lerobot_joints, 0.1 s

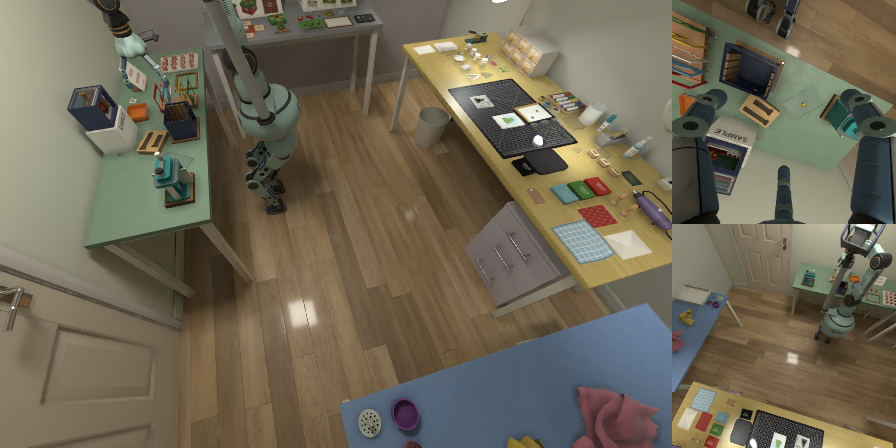R joints -39 -8 105 -6 76 -50, 283 208 1153, 0 0 -100, 1 100 0, 137, tips 0 -77 147, 66 38 147, -66 38 147. Torso joints 238. Base. Camera -257 1324 1760, -9 -50 -86, -99 16 1
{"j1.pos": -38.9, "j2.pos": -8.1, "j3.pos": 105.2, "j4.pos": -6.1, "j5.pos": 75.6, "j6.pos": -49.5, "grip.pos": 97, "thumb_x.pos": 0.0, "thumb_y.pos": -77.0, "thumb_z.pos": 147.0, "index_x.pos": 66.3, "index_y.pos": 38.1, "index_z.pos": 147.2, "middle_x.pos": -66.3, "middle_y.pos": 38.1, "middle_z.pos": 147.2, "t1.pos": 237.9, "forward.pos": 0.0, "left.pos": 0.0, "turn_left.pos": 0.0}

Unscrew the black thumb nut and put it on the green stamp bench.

{"j1.pos": -43.1, "j2.pos": -4.4, "j3.pos": 102.8, "j4.pos": -6.7, "j5.pos": 74.8, "j6.pos": -43.0, "grip.pos": 84, "thumb_x.pos": 0.0, "thumb_y.pos": -67.0, "thumb_z.pos": 146.0, "index_x.pos": 57.3, "index_y.pos": 33.1, "index_z.pos": 146.2, "middle_x.pos": -57.3, "middle_y.pos": 33.1, "middle_z.pos": 146.2, "t1.pos": 237.9, "forward.pos": -0.2, "left.pos": 0.2, "turn_left.pos": 0.0}
